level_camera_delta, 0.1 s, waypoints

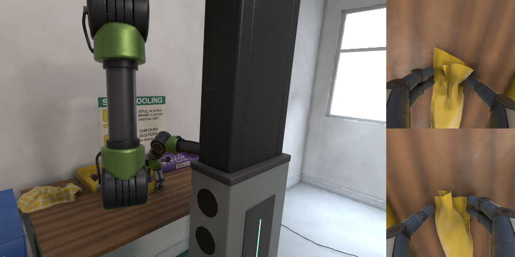R -166 486 993, 0 100 0, 61 0 -79, 58, tips 0 -38 145, 12 37 147, -12 37 146. L -312 487 862, 0 100 0, -69 0 72, 57, tips 0 38 146, 12 -37 147, -12 -37 147. Base. Camera 1344, 1 21 98, 100 -4 0

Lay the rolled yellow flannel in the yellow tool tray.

R500502500500501500501t500500500i500501500m500500500 L500501500500500500500t500500500i500500500m500500500 B500501500
